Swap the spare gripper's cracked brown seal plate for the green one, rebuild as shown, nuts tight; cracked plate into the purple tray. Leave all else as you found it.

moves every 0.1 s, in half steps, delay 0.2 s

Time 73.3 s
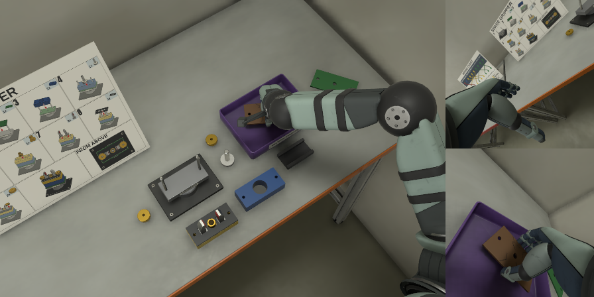C564 R513750396500600500493500600053t513506605i518572605m503572606r489572602e563663343 L427715240501600500576500435081t513510603i518411604m503411605r489410602e501638236

R502500498t500499500i500501500m500501500r500501500
hold
Ri500501500m500501500r500502500
Rt500499500i500501500m500501500
Rt500497500i500503500m500503500r500503500
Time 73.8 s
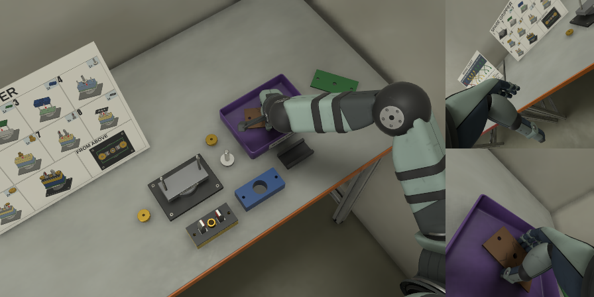C564 R513752396500600500493500600057t513504604i518573605m503573606r489573602e563664344 L427715240501600500576500435081t513510603i518411604m503411605r489410602e501638236

Rt500495500i500506500m500505500r500505500
Rt500497500i500505500
Ri500502500
hold
hold
R504482501500502500500
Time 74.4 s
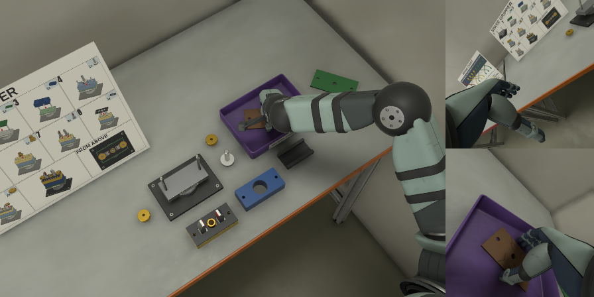C564 R513752396500600500493500600066t513500605i518579605m503579606r489579602e563664344 L427715240501600500576500435081t513510603i518411604m503411605r489410602e501638236

R513462506500504500500
R539446518502512500500
R568444534502518500500
R593462548500526500500e551492512
R604484556500530500500e550506520
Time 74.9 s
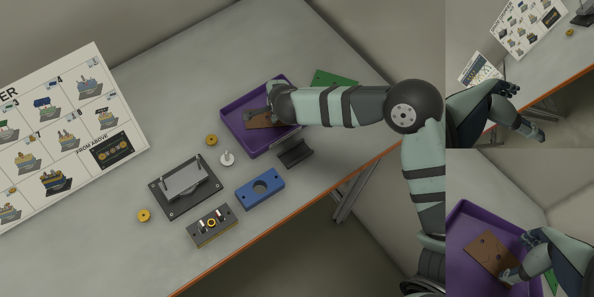C564 R521742401500600501501499600066t513500605i518579605m503579606r489579602e569659342 L427715240501600500576500435081t513510603i518411604m503411605r489410602e501638236

R611496559500532500500
R608500558502532500500
R600516553502530500500
R588532545502526498500
R559538529502518498500
